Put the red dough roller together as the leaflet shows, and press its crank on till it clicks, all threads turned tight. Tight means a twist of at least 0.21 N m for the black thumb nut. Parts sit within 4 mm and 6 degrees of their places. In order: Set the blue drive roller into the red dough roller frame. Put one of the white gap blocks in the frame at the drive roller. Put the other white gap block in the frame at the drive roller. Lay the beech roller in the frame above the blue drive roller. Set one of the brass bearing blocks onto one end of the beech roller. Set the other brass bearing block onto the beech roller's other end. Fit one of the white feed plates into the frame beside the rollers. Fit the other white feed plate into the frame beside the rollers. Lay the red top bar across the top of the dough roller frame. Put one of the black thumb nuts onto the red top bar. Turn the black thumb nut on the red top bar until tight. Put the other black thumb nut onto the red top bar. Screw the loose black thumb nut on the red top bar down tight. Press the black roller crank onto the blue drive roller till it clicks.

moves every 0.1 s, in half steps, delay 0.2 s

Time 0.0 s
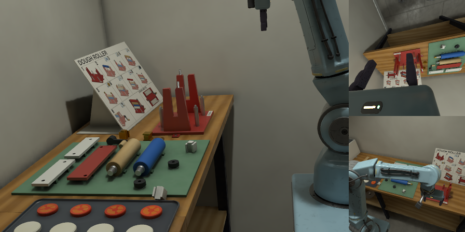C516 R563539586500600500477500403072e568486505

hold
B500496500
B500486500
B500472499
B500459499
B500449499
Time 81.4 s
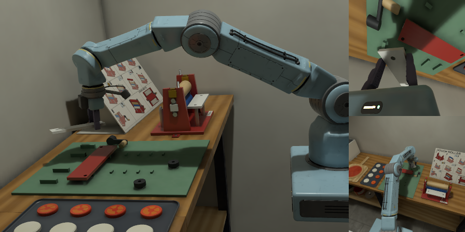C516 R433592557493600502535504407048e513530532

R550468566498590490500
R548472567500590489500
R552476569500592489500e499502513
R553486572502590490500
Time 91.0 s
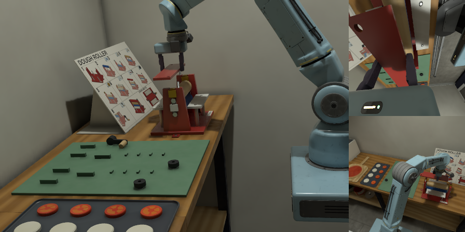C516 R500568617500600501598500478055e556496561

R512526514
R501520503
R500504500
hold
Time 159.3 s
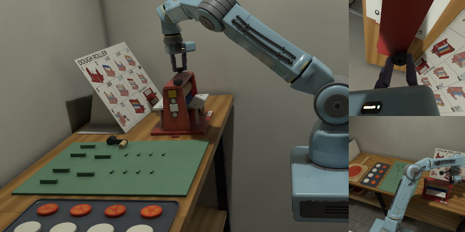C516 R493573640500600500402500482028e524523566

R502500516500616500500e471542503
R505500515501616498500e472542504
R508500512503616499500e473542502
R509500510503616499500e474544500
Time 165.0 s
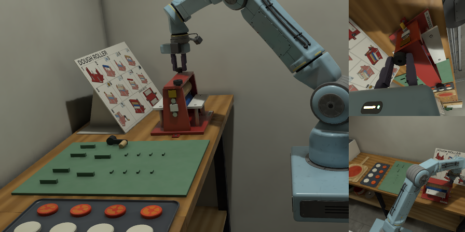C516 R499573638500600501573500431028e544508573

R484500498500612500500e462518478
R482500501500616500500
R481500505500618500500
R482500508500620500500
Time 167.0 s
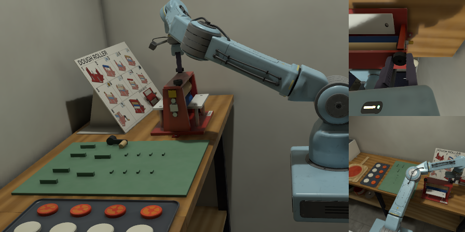C516 R496574644500600500511500599028e513541567

R504500502500548500500
R502500501500548500500
R503500499500548500500
R503500499500548500500
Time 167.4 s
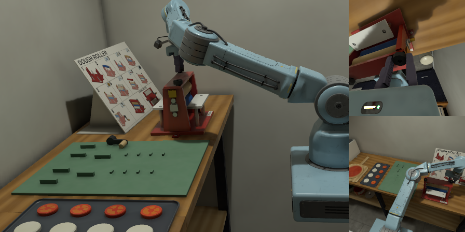C516 R498574644500600500540500592028e512543567

R503500499500548500500e489530500
R501500498500548500500
R501500498500548500500
R501500498502548501500
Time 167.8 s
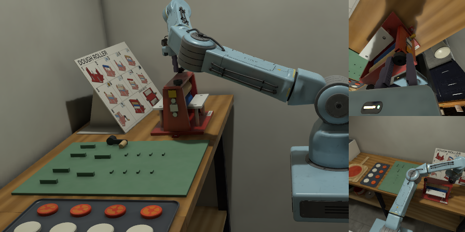C516 R499574643500600500572500569028e509549567

R501500498502548501500
R499500497502548501500e495506496
R499500497500548500500
R499500497500538500500
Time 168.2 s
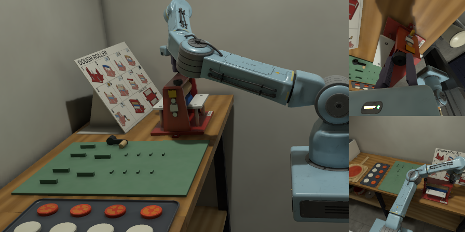C516 R499574642500600500590500545028e508552567

R498500499502524501500
R499500502500492500500
hold
hold
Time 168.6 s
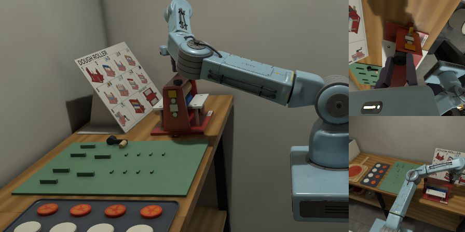C516 R500574641500600500597501526028e508553566

hold
hold
R500500500500510500500
R500500500500516500500e502494496
R500500500500514500500
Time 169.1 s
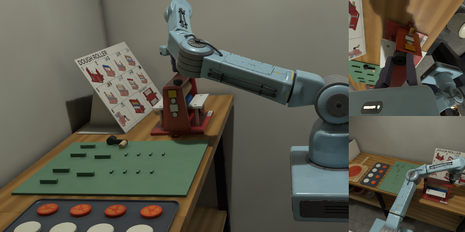C516 R499574642500600499595501531028e508552566

hold
hold
R501500498500518500500
R501500498500532500500
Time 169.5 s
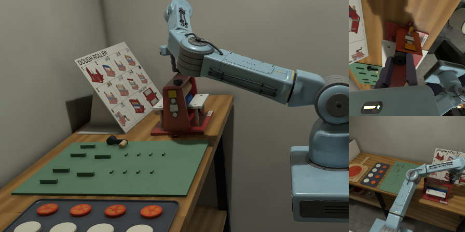C516 R500574641500600499597501525028e508551566

R501500498500524500500
hold
R500500500502506501500
hold
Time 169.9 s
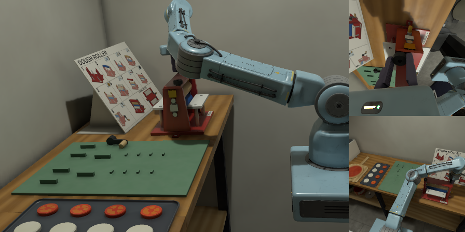C516 R500574641500600499599501512028e508552566

hold
R502500501500504500510
R502500501500504500509
hold
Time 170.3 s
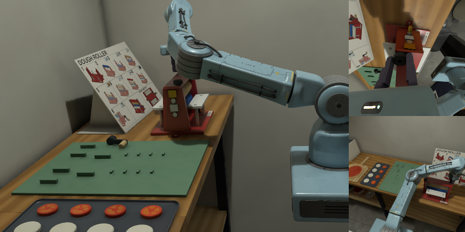C516 R500574641499600500599501511028e507553566

hold
hold
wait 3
R501480498
R500462496500498500500e514460497
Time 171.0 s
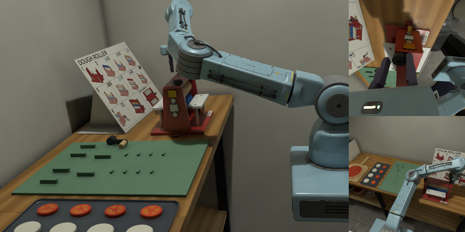C516 R500574641499600500600501510037e507553566

R490462487503488499500e513454484
R476478475505478498500e502470468
R459500459507464499500e487498447
R448520448510450498500
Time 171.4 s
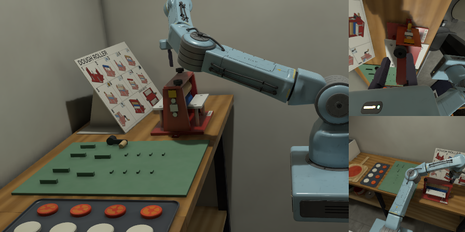C516 R499568640500600500599500513037e510546564

R435534436512434492500
R430540430514422488500
R428540429515414485500
R431536432516412483500
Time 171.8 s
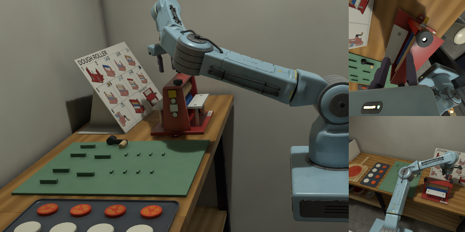C516 R486572627502600509583493556037e504549545

R432536433515410480500
R434536434512410477500e497520429
R437534437511414472500e499520439
R435536436512414470500e500522444
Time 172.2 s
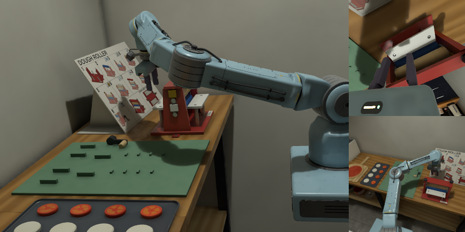C516 R471580612505597523527476593037e503553528

R434534434511414468500
R434534436511416463500
R431536432510416461500
R430538430509420458500
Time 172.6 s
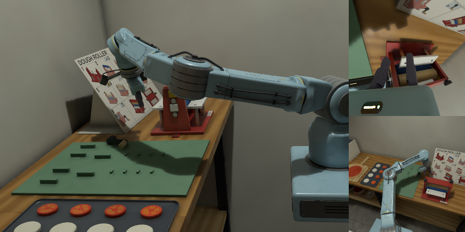C516 R456588598509593536459470586037e503558517

R430538430508428460500
R432536433506436464500e493534497
R443530444505452472500
R455528457503466477500
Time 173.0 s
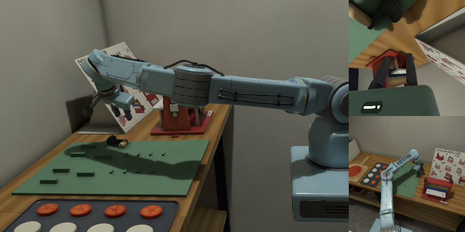C516 R442595584512587547415484550037e503561514

R473526480501480487500
R488524497500490494500
R498514504
hold
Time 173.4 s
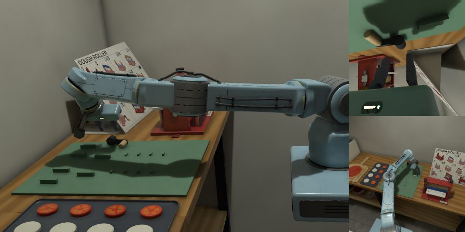C516 R432602575512584553403500523037e501568517

R500500500
hold
R502502501
R503510508
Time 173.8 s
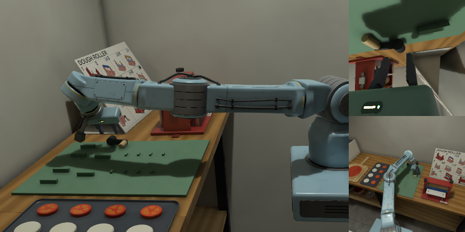C516 R432603575512584553402500522037e500568517

R505520513500498500500
R505528519
R506530518
R506528518
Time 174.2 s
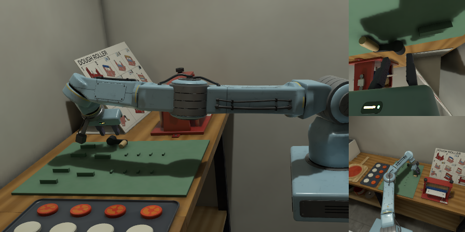C516 R433606577512584553402500522037e500569516

R508520512
R504510506
hold
hold
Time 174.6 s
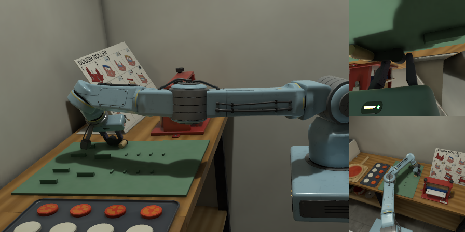C516 R434611581512584554402500521037e500572516

R500500500500500500480
hold
hold
hold
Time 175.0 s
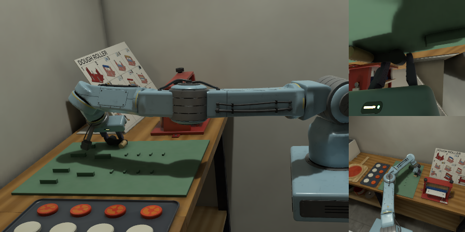C516 R434612581512584553402500521034e500572516

hold
hold
hold
R500500500500500500490
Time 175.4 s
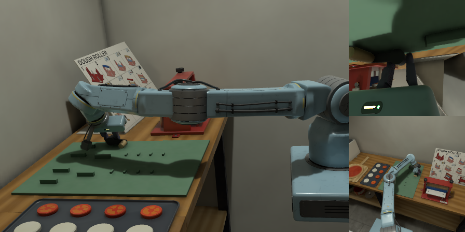C516 R434612581512584553402500521025e500572516

hold
hold
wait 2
R502478501500498500500
R507456505497494497500
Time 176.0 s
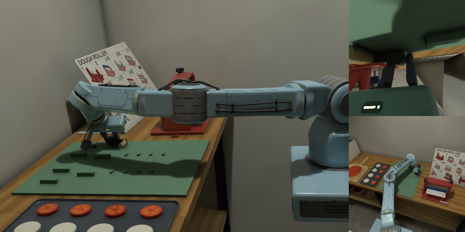C516 R434612581512584553402500521025e500572516

R520438519489482491500
R534430538481468483500
R548424550475456477500e518414529
R557422556469446474500e523406544
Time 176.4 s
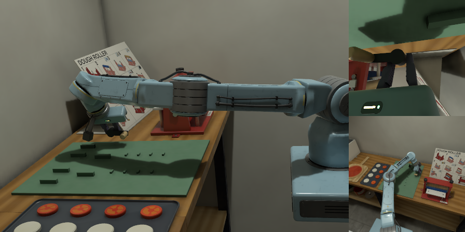C516 R436604583511585551401504514025e501565516

R560420559467438475500e530400558
R560420559464432477500
R557422556463428478500
R554426553466428484500
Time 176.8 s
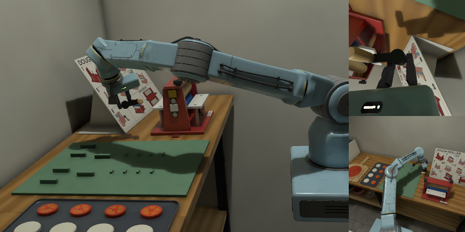C516 R448587595510593536406521472025e506544526

R553432550465428490500
R551436549466428493500
R549444548469430496500
R552452552470432500500
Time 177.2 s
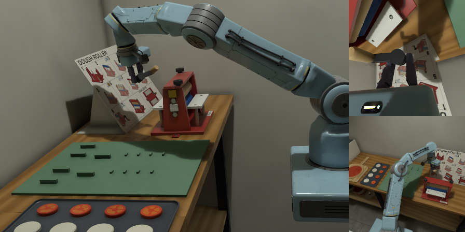C516 R462569608508599512444514419025e519524550

R554462553471434503500
R553472554471436507500e535494577
R555480555472438510500e533502577
R559488557471438512500e536508580
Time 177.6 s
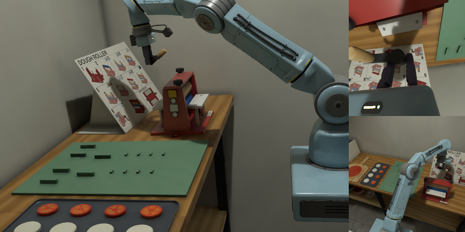C516 R472560618507600495486496401025e526520564

R560498559472438515500
R560508559473440517500
R558518559475442520500
R560534559475440524500
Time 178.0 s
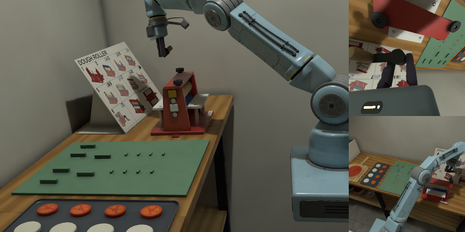C516 R486557632505597475539475411025e536522585

R558548559474442526500
R543546544480454522500
R523538527487472516500
R516532513491480511500
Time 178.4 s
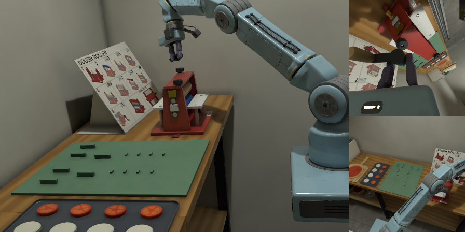C516 R499565645503591458576471443025e544529601

R515532515492482510500
R515532515492482510500
R515534515491480511500
R516544513492480514500
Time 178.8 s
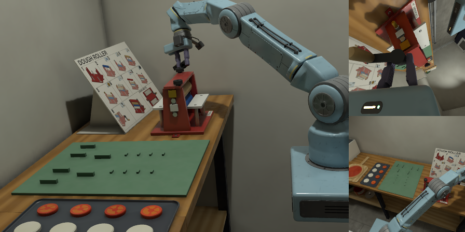C516 R503572648503588452586474456025e546532605

R513560510489478515500
R507566503490480513500e540534545
R506572500494488508500e532524533
R499566493e515512515
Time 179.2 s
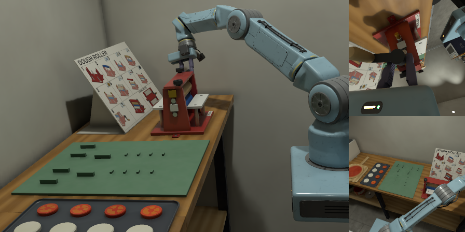C516 R506584651503584446595481475025e556540616

R496558490e506508507
R499542493
R499520497
hold
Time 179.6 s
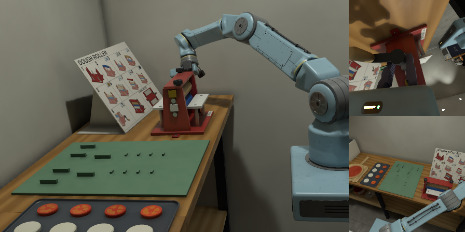C516 R506598650503583444596483479025e558542618

hold
hold
R500500496499502502500
R499498491
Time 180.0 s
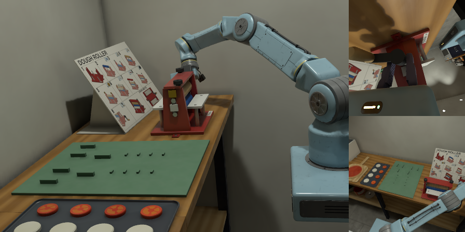C516 R506599649502583445596483478025e558542618

R499498491
R498498490
R498498488
R498500488
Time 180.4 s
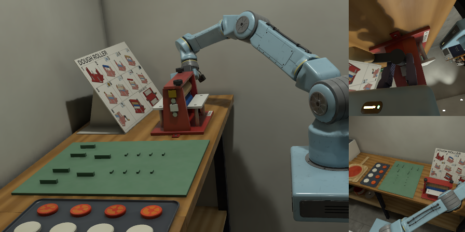C516 R506599648501583444596483478025e559541618

R498500490
R496498488
R497498486
R498498488
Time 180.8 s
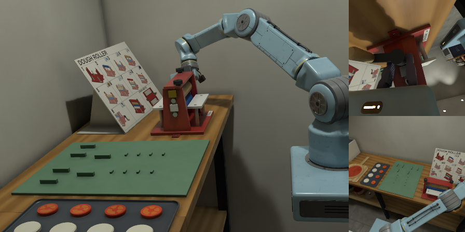C516 R505599645501583444596483478025e560538617

R498498490
R498498490
R497498492
hold
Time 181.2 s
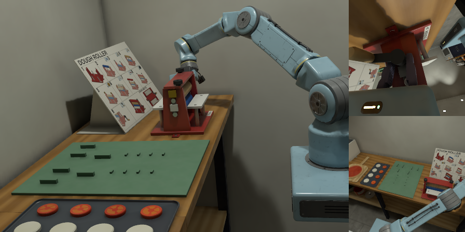C516 R505599643501583444596483478025e560537616

hold
R501498503
R501498507
hold
hold
